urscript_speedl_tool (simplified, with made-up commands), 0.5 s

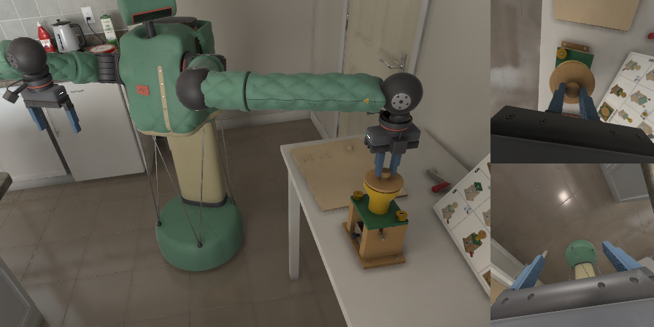R -573 463 884, 0 100 0, -97 0 25, 110. L 309 555 706, 0 100 0, 100 0 9, 26. Base. Camera 824, -5 58 81, 100 8 0

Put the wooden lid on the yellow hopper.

right: speedl(in_tool([0.000, 0.000, 0.000, 0.00, 0.00, 0.00]), a=5)
right: rq_move(0)
left: speedl(in_tool([0.001, 0.000, 0.011, 0.01, -0.01, 0.00]), a=5)
left: rq_move(223)
set_base([0.000, 0.000, 0.000])
